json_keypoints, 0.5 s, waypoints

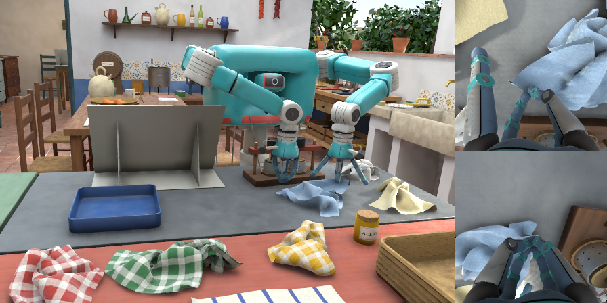R 442 -84 50, 0 0 -100, -81 59 0, 0, tips 0 -4 122, 5 0 126, 0 4 124, -6 0 121. L 484 90 51, 0 1 -100, 76 -65 -1, 0, tips 0 3 124, 85 0 118, 0 -9 124, -82 0 119. Base. Camera 1489 -644 452, -91 32 -26, 32 95 4
{"right": {"points": [442.5, -84.0, 170.3, 450.1, -90.4, 50.3, 433.9, -78.6, 50.3], "thumb": [0.0, -3.8, 121.7], "index": [4.8, 0.0, 125.6], "middle": [0.0, 4.4, 124.1], "ring": [-5.8, 0.0, 121.0]}, "left": {"points": [484.3, 88.5, 170.9, 491.9, 83.0, 50.9, 476.8, 96.1, 51.0], "thumb": [0.0, 3.0, 124.4], "index": [85.0, 0.0, 117.5], "middle": [0.0, -9.2, 124.3], "ring": [-82.2, 0.0, 119.3]}, "base": [0.0, 0.0, 0.000]}

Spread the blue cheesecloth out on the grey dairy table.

{"right": {"points": [442.6, -84.0, 180.3, 450.1, -90.4, 60.3, 433.9, -78.6, 60.3], "thumb": [0.0, -0.6, 119.4], "index": [-4.6, 0.0, 117.1], "middle": [0.0, -4.1, 117.1], "ring": [-3.1, 0.0, 118.6]}, "left": {"points": [484.3, 88.5, 180.9, 492.1, 82.8, 60.9, 476.6, 96.2, 61.0], "thumb": [0.0, -28.5, 95.8], "index": [85.7, 0.0, 117.2], "middle": [0.0, 31.6, 82.6], "ring": [-85.2, 0.0, 117.5]}, "base": [0.3, 0.0, 0.000]}
